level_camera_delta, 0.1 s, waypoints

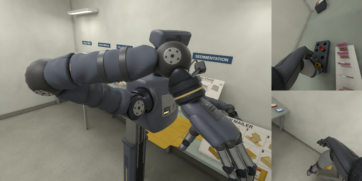R 158 244 238, 0 100 0, 71 0 -71, 96, tips 15 -12 123, 21 106 124, 4 106 125, -13 107 122, -28 104 102. L 844 731 1008, 0 100 0, -98 0 20, 15, tips 15 -26 125, 15 -68 125, 6 -44 74, -10 -40 66, -21 -39 60. Base. Camera 777, 1 36 93, 100 -2 0

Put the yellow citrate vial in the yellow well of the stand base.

R500499500 L500499499500500500492t500494500i500505500m500501499r500499499l500500500 B500500500
